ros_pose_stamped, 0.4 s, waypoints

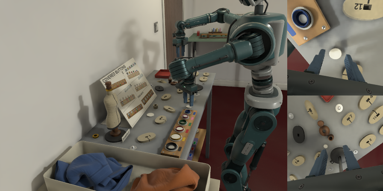R 498 -330 215, 0 0 -100, -50 -86 0, 38. L 353 57 34, -1 0 -100, 76 -65 -1, 47. Base. Camera 66 1317 661, 38 -83 -40, -92 -38 -8
right_pose: {position: {x: 0.4980, y: -0.3302, z: 0.2145}, orientation: {x: -0.965, y: 0.261, z: -0.002, w: 0.002}}
right_gripper: {position: 0.0377}
left_pose: {position: {x: 0.3528, y: 0.0573, z: 0.0337}, orientation: {x: -0.909, y: -0.418, z: 0.002, w: 0.003}}
left_gripper: {position: 0.0469}
base: {forward: 0.0000, left: 0.0000, turn_left: 0.000}

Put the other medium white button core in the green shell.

right_pose: {position: {x: 0.4980, y: -0.3303, z: 0.2145}, orientation: {x: -0.965, y: 0.261, z: -0.002, w: 0.002}}
left_pose: {position: {x: 0.3528, y: 0.0569, z: 0.0116}, orientation: {x: -0.909, y: -0.417, z: 0.002, w: 0.002}}
